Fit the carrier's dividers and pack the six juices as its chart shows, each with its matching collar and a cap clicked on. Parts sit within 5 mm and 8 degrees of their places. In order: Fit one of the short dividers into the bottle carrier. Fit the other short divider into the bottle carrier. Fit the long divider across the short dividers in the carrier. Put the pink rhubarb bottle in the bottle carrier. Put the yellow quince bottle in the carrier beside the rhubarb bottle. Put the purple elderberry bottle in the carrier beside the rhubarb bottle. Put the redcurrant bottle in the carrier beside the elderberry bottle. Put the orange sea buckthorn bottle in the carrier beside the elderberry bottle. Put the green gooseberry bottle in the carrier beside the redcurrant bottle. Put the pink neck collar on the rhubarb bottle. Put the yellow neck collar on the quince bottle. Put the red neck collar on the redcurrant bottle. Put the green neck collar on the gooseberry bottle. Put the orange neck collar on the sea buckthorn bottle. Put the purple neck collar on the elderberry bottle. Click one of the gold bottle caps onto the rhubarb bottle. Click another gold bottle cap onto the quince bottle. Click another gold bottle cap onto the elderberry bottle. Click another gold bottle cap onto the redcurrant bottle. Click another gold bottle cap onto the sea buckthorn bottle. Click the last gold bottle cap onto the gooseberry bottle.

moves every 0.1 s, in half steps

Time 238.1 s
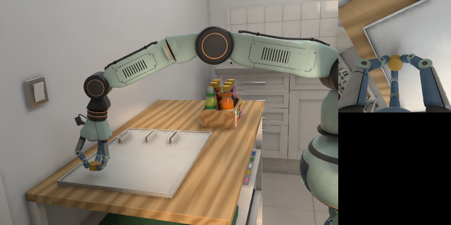C516 R436605490480598501591518536029t500479646i520512647m480512646e530521484

R573464574501490498500t500512495i483490492m516491492
R573468574499488497500t500514494i480489490m518490491
R574470577499488497500t500516493i478488488m521489489
R574472579501486498500t500518491i476487486m523487487
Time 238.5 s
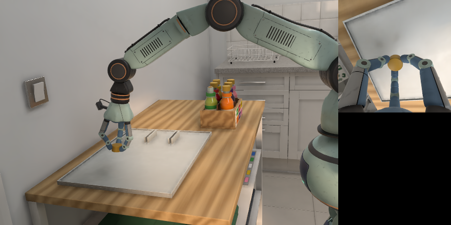C516 R452598507481598499588518544029t500479646i520512646m480512646e540500492

R574472577502486496500t500515493i479488489m520489489
R574470577500486496500t500516492i477487487m522488488
R574470577499484497500t500517492i476487486m523487487
R573470578501484498500t500514494i479488489m520489490
